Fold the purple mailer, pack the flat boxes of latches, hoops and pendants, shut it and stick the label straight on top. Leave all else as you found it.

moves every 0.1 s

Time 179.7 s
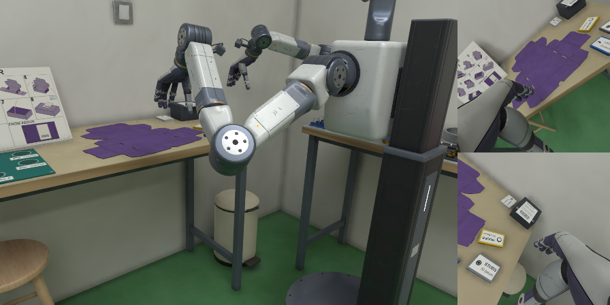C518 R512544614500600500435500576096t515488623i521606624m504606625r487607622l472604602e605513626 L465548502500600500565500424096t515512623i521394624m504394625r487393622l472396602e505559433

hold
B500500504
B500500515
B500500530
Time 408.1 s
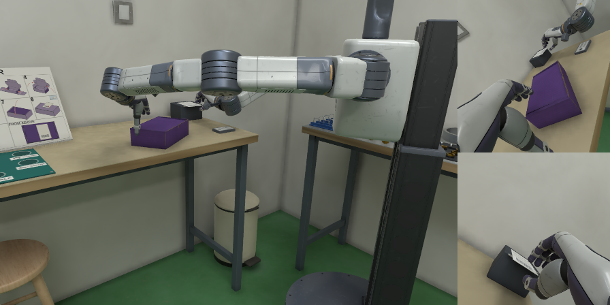C518 R469570638452560564464420548023t515528624i521566625m504566625r487568621l472570609e569528630 L431566525502593538495538408096t515512623i521394624m504394625r487393622l472397603e498519451

hold
hold
hold
hold
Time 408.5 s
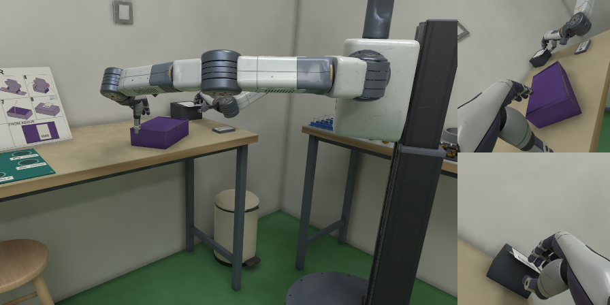C518 R467573641452559565464419547024t515527624i521567626m504567625r487568621l472570609e569529629 L431566525502593538495538408096t515512623i521394624m504394625r487393622l472397603e498519451

hold
R500500500
R502498499
R503497499
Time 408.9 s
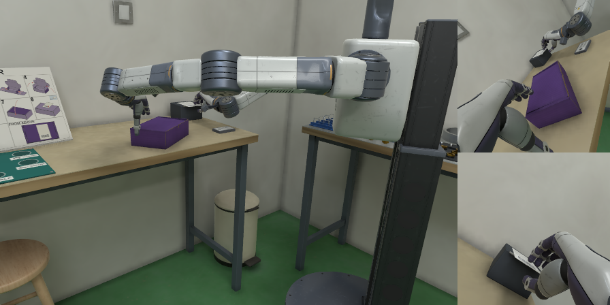C518 R467573641452559565464419547024t515527624i521567626m504567625r487568621l472570609e569529630 L431566525502593538495538408096t515512623i521394624m504394625r487393622l472397603e498519451

hold
hold
hold
Lt507496501i500497499m500499500
Lt535475501i501489495m500492499r500497499l500498499
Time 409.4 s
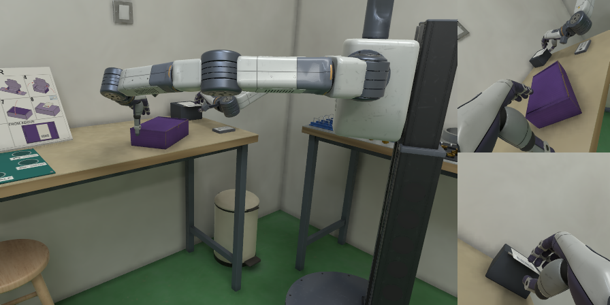C518 R468572641452559565464419547024t515527624i521567626m504567625r487568621l472570609e569529630 L431566525502593538495538408096t520509624i521392623m504393625r487393621l472397603e498519451

Lt557445488i504474485m500477495r498487495l497494496
Lt549421468i505468476m500462483r496472485l493488491
Lt510415454i504474478m500466480r496470480l491487489
Lt484439464i502487487m500480485l491487487
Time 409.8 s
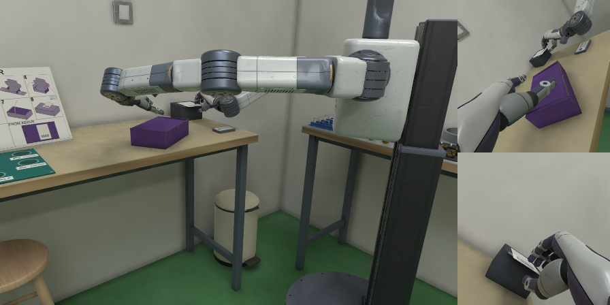C518 R468572641452559565464419547024t515527624i521567626m504567625r487568621l472570609e569529630 L431566525502593538495538408045t574417587i526361602m504352607r483362604l465386595e498519451

Lt480469481m500492492r498490490l495492491
Lt488489493i501497496l497495494
Lt493496499i500500499l499496496
R495500505 Lr500499499
